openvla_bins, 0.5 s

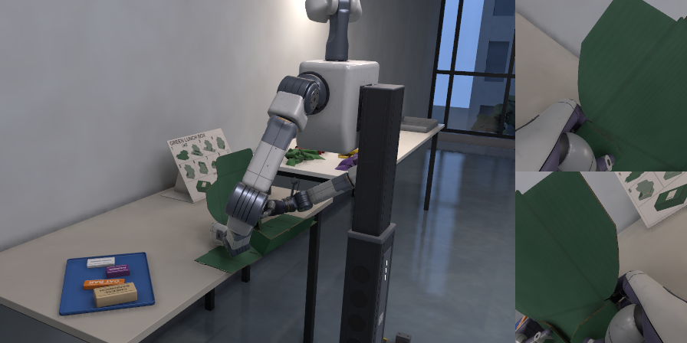R -12 167 1965, -57 40 -72, -82 -18 55, 38, tips 15 11 124, 21 63 126, 4 64 126, -13 64 122, -28 66 109. L -104 199 1838, 31 -4 95, 95 11 -31, 5, tips 15 -27 123, 21 -48 125, 4 -46 126, -12 -47 119, -28 -89 109. Base. Camera 1509, 3 -96 -26

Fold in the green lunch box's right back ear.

126 128 127 128 124 127 58 128 139 127 128 128 126 128 131 127 128 127 128 128 127 128 128 128 128 128 128 128 0 128 128 128 128 128 128 128 127 129 128 128 128 128 128 128 128 128 128
